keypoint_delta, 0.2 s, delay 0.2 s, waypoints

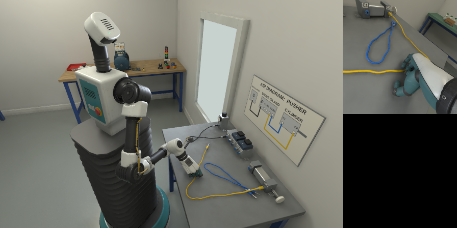R 136 893 708, 22 96 18, 63 0 -78, 28, tips 16 17 106, 16 77 107, 6 44 74, -10 41 64, -21 39 59. Base. Camera 892, 0 55 83, 100 1 0

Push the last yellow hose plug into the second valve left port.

R508459517502499496497499504t500502500i500497500m499500500r500500502l500500500 B500500500
